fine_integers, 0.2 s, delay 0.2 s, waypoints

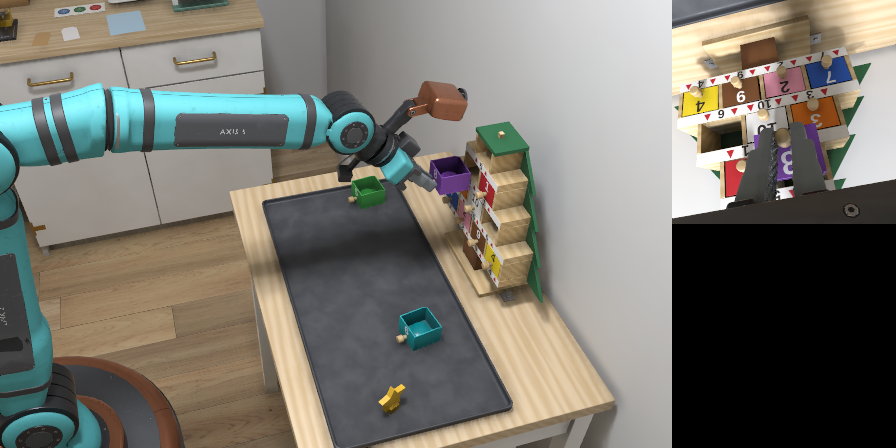R 829 115 218, 70 7 -71, -10 100 0, 12. Camera 487 -849 1050, 13 72 -68, 98 -18 -1
82872,11548,21838,-1158,23610,427,1225

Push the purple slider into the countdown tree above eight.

83666,11917,22023,-1135,23551,460,725
